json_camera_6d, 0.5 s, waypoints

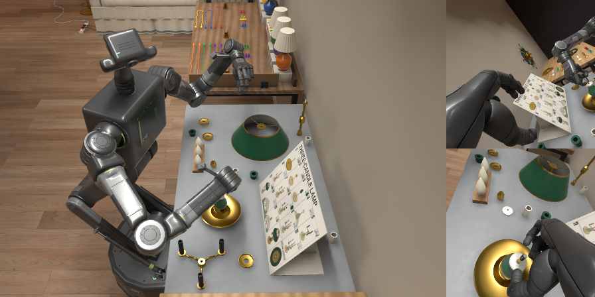R -15 168 1376, -30 67 68, 39 -56 73, 27, tips 16 18 106, 16 76 107, 6 44 74, -10 40 66, -21 39 59. L 81 -256 1520, 15 99 6, -18 -4 98, 63, tips 15 -8 125, 24 -85 126, 6 -86 125, -10 -41 66, -21 -39 59. Base. Camera 1197, 0 -73 -69
{"right": {"position": [-0.015, 0.168, 1.376], "rotation": [-0.874, -0.477, 0.093, 0.385, -0.563, 0.731], "gripper": 0.027, "thumb": [0.016, 0.018, 0.106], "index": [0.016, 0.076, 0.107], "middle": [0.006, 0.044, 0.074], "ring": [-0.010, 0.040, 0.066], "little": [-0.021, 0.039, 0.059]}, "left": {"position": [0.081, -0.256, 1.520], "rotation": [-0.973, 0.159, -0.170, -0.178, -0.037, 0.983], "gripper": 0.063, "thumb": [0.015, -0.008, 0.125], "index": [0.024, -0.085, 0.126], "middle": [0.006, -0.086, 0.125], "ring": [-0.010, -0.041, 0.066], "little": [-0.021, -0.039, 0.059]}, "base": [0.000, 0.000, 0.000]}

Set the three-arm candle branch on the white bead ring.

{"right": {"position": [-0.023, 0.128, 1.296], "rotation": [-0.877, -0.467, 0.114, 0.397, -0.568, 0.721], "gripper": 0.027, "thumb": [0.016, 0.018, 0.106], "index": [0.016, 0.076, 0.107], "middle": [0.006, 0.044, 0.073], "ring": [-0.010, 0.041, 0.065], "little": [-0.021, 0.039, 0.059]}, "left": {"position": [0.081, -0.256, 1.520], "rotation": [-0.973, 0.160, -0.169, -0.177, -0.037, 0.983], "gripper": 0.063, "thumb": [0.015, -0.008, 0.125], "index": [0.024, -0.085, 0.126], "middle": [0.006, -0.086, 0.125], "ring": [-0.010, -0.041, 0.065], "little": [-0.021, -0.039, 0.059]}, "base": [0.000, 0.000, 0.000]}
